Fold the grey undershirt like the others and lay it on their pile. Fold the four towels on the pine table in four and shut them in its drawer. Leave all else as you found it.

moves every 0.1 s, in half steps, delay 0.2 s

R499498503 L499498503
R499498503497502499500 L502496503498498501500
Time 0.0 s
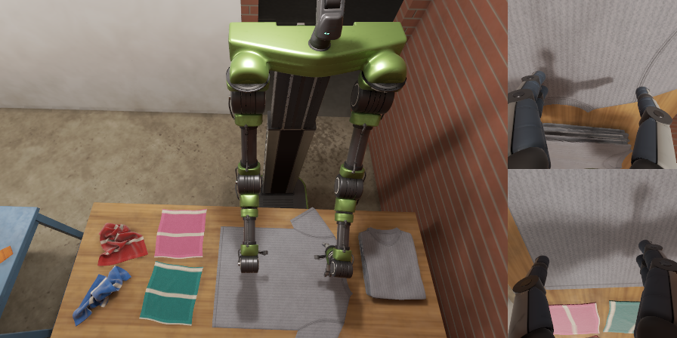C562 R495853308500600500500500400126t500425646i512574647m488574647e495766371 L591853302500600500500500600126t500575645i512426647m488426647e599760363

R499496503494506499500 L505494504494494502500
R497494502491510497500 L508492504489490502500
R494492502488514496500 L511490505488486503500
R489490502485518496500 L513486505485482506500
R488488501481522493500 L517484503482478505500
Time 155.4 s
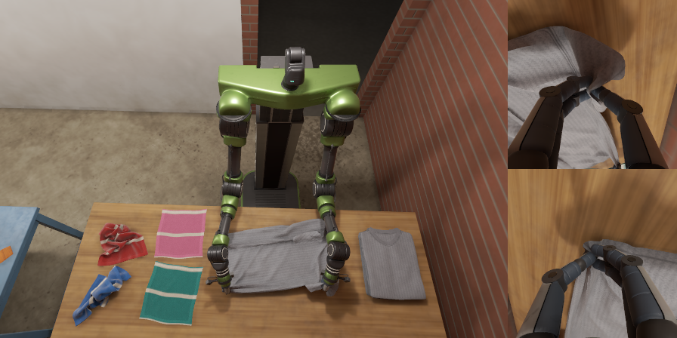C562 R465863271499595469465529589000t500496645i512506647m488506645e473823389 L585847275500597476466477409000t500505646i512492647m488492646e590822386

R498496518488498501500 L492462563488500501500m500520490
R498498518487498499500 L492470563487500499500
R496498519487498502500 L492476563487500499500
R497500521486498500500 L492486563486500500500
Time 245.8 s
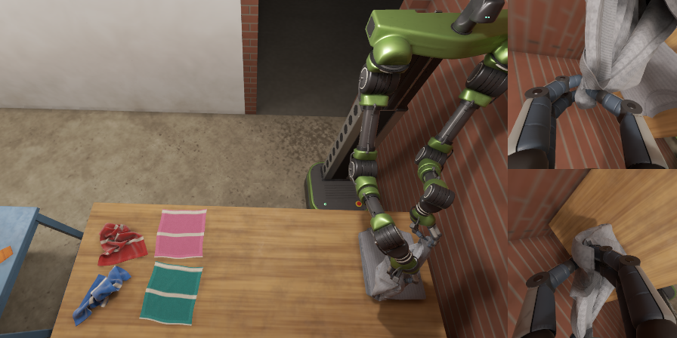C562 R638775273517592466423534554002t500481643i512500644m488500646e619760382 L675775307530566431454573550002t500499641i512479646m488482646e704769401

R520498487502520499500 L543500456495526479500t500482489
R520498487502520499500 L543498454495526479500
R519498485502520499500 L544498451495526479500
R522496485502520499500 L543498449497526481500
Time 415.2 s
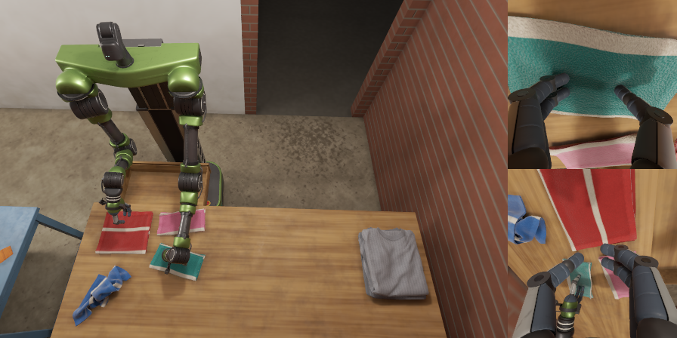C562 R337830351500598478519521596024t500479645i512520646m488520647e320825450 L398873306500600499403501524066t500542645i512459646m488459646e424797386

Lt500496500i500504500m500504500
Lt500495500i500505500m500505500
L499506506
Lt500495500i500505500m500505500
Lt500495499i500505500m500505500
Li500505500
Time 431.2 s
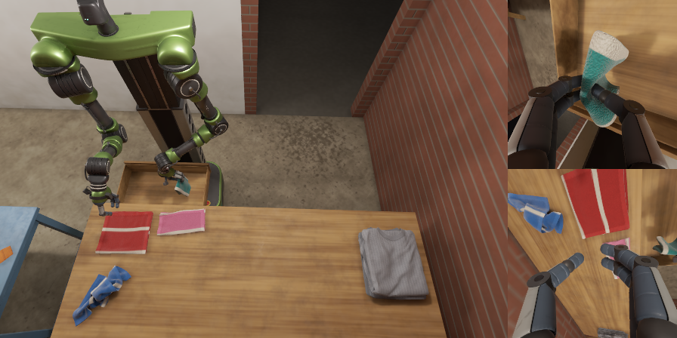C562 R337796351500598479519521596024t500479645i512520646m488520647e320791450 L387869421538593501407538502003t500504643i512483645m488484646e452788466

L451498499499500544500
L454502500499500544500
L454504500498500543500
L454508500498500543500
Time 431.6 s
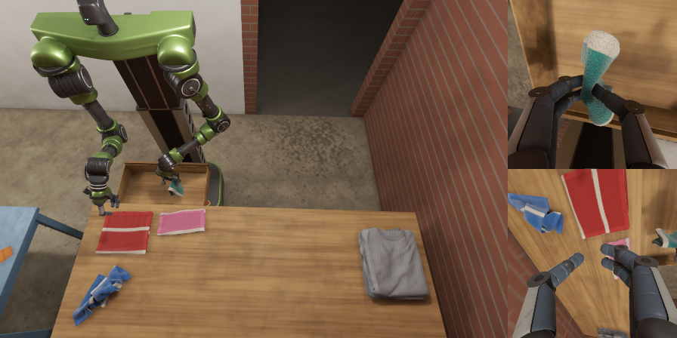C562 R337796351500598479519521596024t500479645i512520646m488520647e320791450 L378869421513599500401513502003t500504643i512483645m488485646e454787470

L455510501499500542500
L460514501499500542500
L462514501500500539500
L468512500498500533500
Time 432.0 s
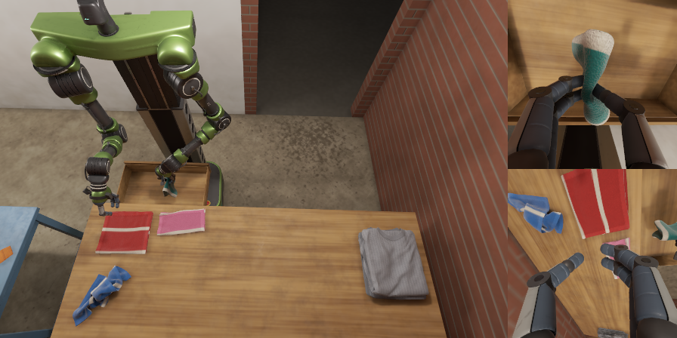C562 R337796351500598479519521596024t500479645i512520646m488520647e320791450 L369870421489599499401489503003t500505644i512484645m488485646e454786472

L476508500498500526500
L486504500500500517500
L494502502
hold
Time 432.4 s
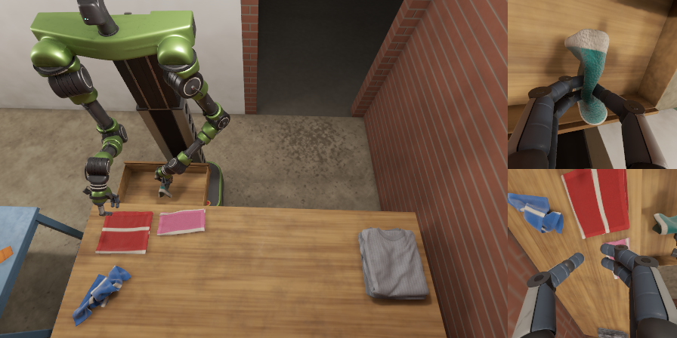C562 R337796351500598479519521596024t500479645i512520646m488520647e320791450 L363872420469595499405469503003t500505644i512484645m488485646e453786473

hold
hold
hold
hold
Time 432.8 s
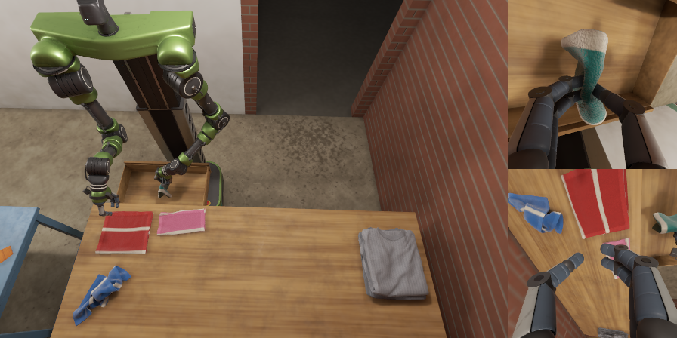C562 R337796351500598479519521596024t500479645i512520646m488520647e320791450 L362873420466594499406466503003t500505644i512484645m488485646e452786474

hold
hold
hold
hold
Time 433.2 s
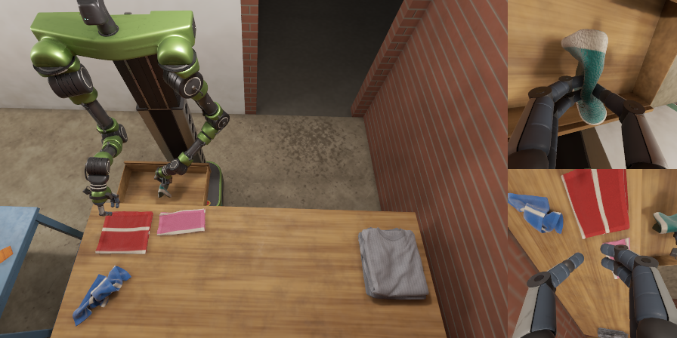C562 R337796351500598479519521596024t500479645i512520646m488520647e320791450 L362873420466594499406466503003t500505644i512484645m488485646e452786474

hold
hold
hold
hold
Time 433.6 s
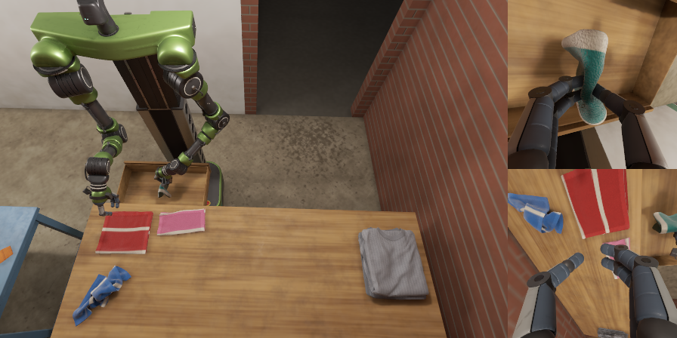C562 R337796351500598479519521596024t500479645i512520646m488520647e320791450 L362873421466594499406466503003t500505644i512484645m488485646e452786474

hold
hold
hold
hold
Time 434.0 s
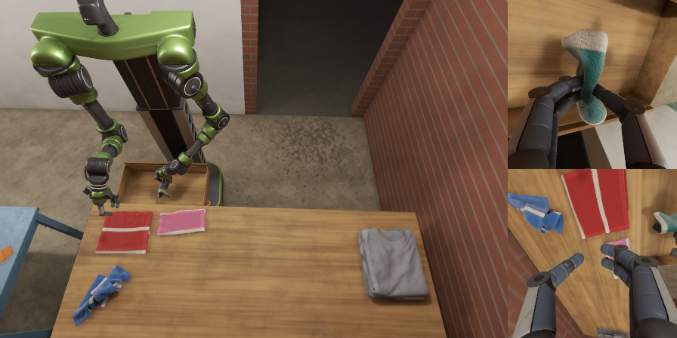C562 R337796351500598479519521596024t500479645i512520646m488520647e320791450 L362873421466594499406466503003t500505644i512484645m488485646e452786474

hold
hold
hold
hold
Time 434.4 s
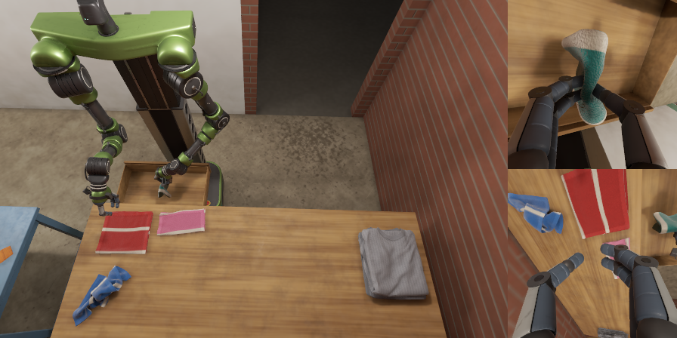C562 R337796351500598479519521596024t500479645i512520646m488520647e320791450 L362873421466594499406466503003t500505644i512484645m488485646e452786474

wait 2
L483500500499500503500
L466500499499500506500
L447502500500500510500
L440506500501500512500
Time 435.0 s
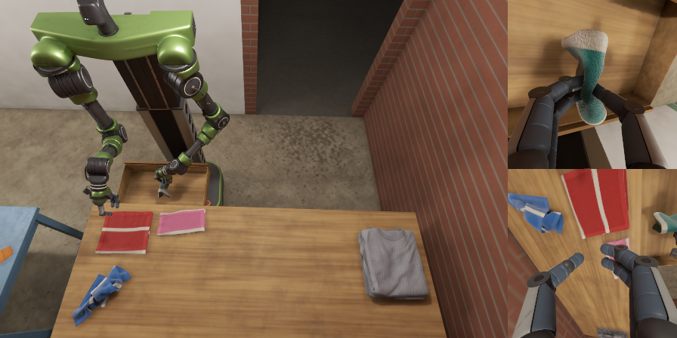C562 R337796351500598479519521596024t500479645i512520646m488520647e320791450 L362873420466594499406466503003t500505644i512484645m488485646e452786473

L442510500500500514500
L454516500500500514500
L478528500500500517500
L501540502501500519500
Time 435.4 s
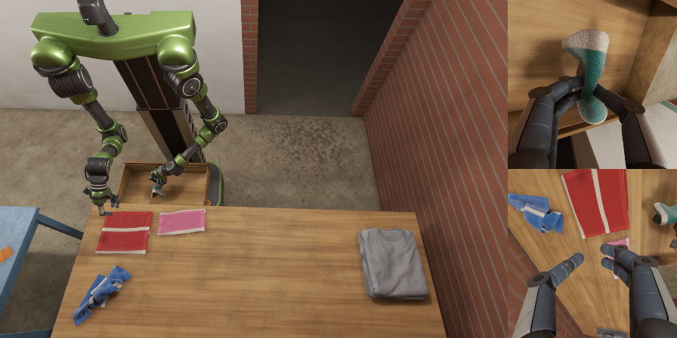C562 R337796351500598479519521596024t500479645i512520646m488520647e320791450 L352874420460592499408460503003t500505644i512484645m488485646e449788467

L521548503499500520500
L534548501500498517500
L547542502499498513500
L557534502500500510500
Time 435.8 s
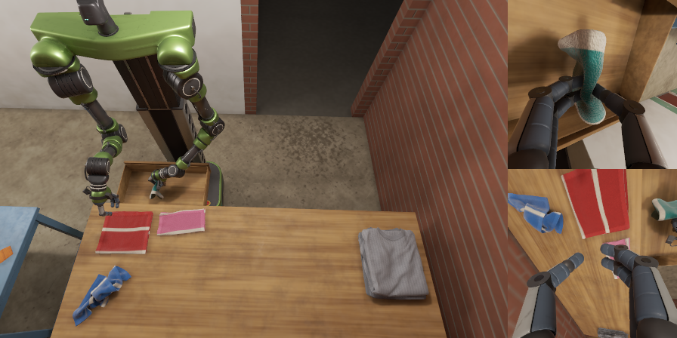C562 R337796351500598479519521596024t500479645i512520646m488520647e320791450 L350880420451587500413451503003t500505644i512484645m488485646e446789465

L563530503
L565528504499500506500
L563528503
L563528503499500503500
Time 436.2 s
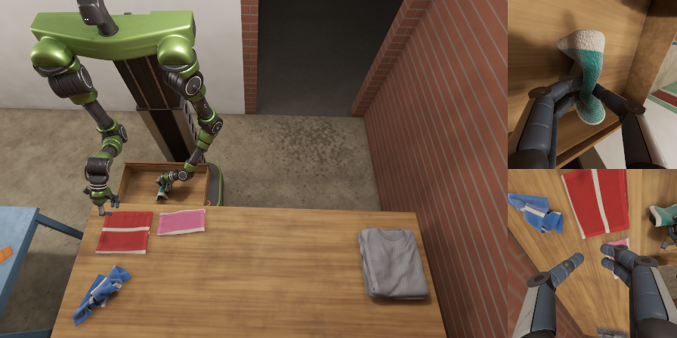C562 R337796351500598479519521596024t500479645i512520646m488520647e320791450 L359886420445584499416445502003t500505644i512484644m488485646e443789468

L557526502
L552526501
L540522502498500501500
L531516503
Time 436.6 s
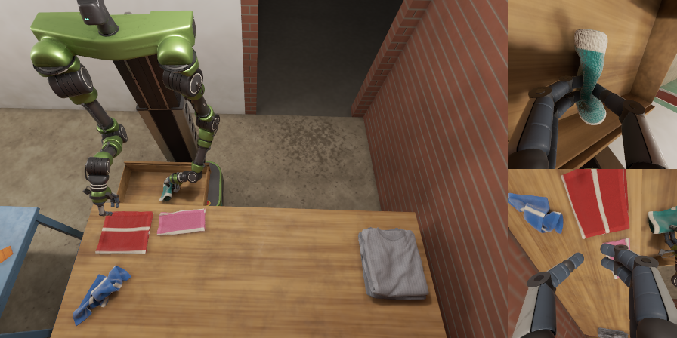C562 R337796351500598479519521596024t500479645i512520646m488520647e320791450 L370891421443582499418443502003t500505644i512484644m488485646e439789471

L519510504
hold
hold
hold
